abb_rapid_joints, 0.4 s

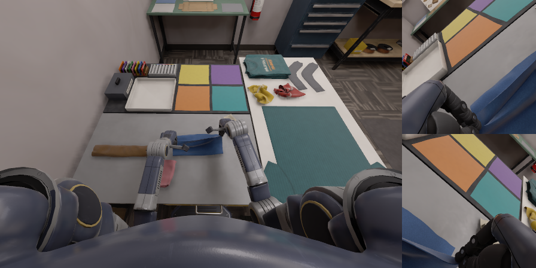R joints 1 7 -17 95 -6 -67 13, 481 -115 871, -4 0 -100, 100 6 -4, 0, tips 15 42 126, 26 47 125, 6 52 127, -10 43 56, -22 42 51. L joints 32 -12 -35 100 -7 -49 1, 437 148 836, 7 0 -100, -100 4 -7, 0, tips 14 -41 124, 23 -45 124, 6 -48 125, -11 -42 56, -22 -42 51. Torso joints 686. Base. Head 0 60. Camera 99 0 1530, 50 0 -87, 0 -100 0
T_ROB_R: MoveAbsJ [1.2,6.8,-16.8,94.7,-5.8,-67.4,13.3], vmax, fine, tool0;
T_ROB_R: g_MoveTo 0.0;
T_ROB_R: Set_thumb [14.9,41.7,125.8];
T_ROB_R: Set_index [26.0,46.6,124.5];
T_ROB_R: Set_middle [6.2,52.0,127.2];
T_ROB_R: Set_ring [-10.1,43.0,55.9];
T_ROB_R: Set_little [-21.9,41.7,50.7];
T_ROB_L: MoveAbsJ [32.1,-11.8,-35.4,99.6,-7.5,-48.7,0.9], vmax, fine, tool0;
T_ROB_L: g_MoveTo 0.0;
T_ROB_L: Set_thumb [14.2,-40.9,124.3];
T_ROB_L: Set_index [22.6,-45.4,124.0];
T_ROB_L: Set_middle [6.4,-48.3,125.4];
T_ROB_L: Set_ring [-10.5,-42.5,56.1];
T_ROB_L: Set_little [-21.8,-41.5,51.1];
Set_torso [685.6];
Set_base [0.0,0.0,0.0];
Set_head [0.1,60.0];

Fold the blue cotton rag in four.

T_ROB_R: MoveAbsJ [1.0,11.5,-16.5,86.8,-3.8,-66.4,13.4], vmax, fine, tool0;
T_ROB_R: Set_thumb [17.9,70.4,114.2];
T_ROB_R: Set_index [19.9,36.2,119.6];
T_ROB_R: Set_middle [4.8,37.1,119.0];
T_ROB_R: Set_ring [-10.2,43.3,55.8];
T_ROB_R: Set_little [-21.2,41.1,51.1];
T_ROB_L: MoveAbsJ [32.1,-7.9,-36.9,95.2,-7.3,-48.8,4.0], vmax, fine, tool0;
T_ROB_L: Set_thumb [17.4,-64.4,114.2];
T_ROB_L: Set_index [19.7,-36.3,119.7];
T_ROB_L: Set_middle [4.8,-36.9,118.9];
T_ROB_L: Set_ring [-10.8,-42.7,55.8];
T_ROB_L: Set_little [-21.2,-41.1,51.4];
Set_head [0.2,60.0];
